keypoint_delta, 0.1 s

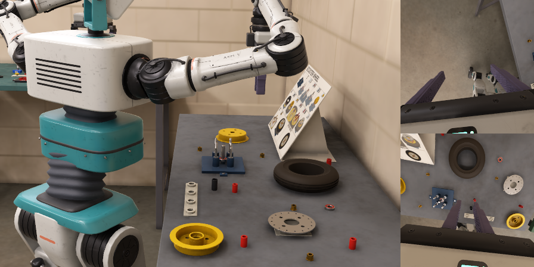R 180 335 1510, 0 100 0, 0 0 -100, 34. L -369 333 1892, 0 100 0, 96 0 -27, 128. Base. Camera 1486, 1 30 95, 100 -2 0

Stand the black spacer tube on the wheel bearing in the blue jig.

R500500500 L500500500 B500500485
